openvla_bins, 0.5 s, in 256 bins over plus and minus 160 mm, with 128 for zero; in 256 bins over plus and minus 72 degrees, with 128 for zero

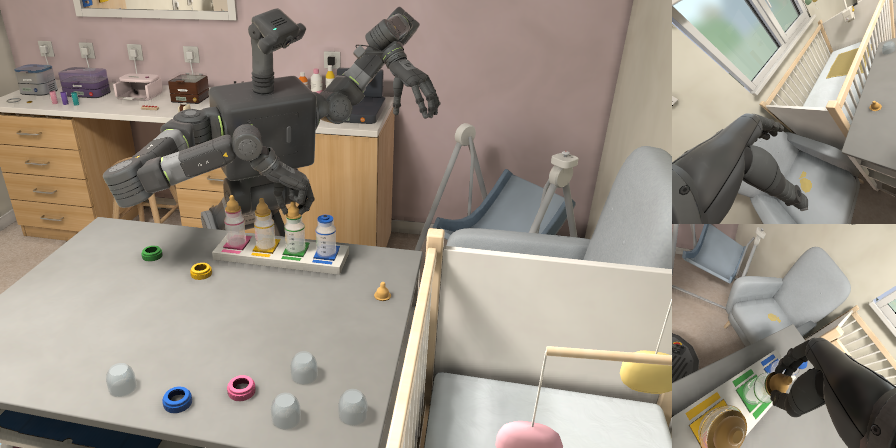R -108 -39 1548, 1 88 47, 98 -10 17, 23, tips 15 25 124, 24 63 126, 6 64 125, -10 42 56, -22 42 51. L 200 -298 1606, 12 93 34, -60 -20 77, 96, tips 15 12 123, 21 -106 124, 4 -106 125, -13 -107 122, -28 -104 102. Base. Camera 848, -2 -88 -47

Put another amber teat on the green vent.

128 126 127 128 128 128 90 127 117 129 129 138 129 128 137 129 128 127 129 128 128 128 128 128 128 128 128 128 255 128 128 128 128 128 128 128 128 128 128 128 128 128 128 128 128 128 128
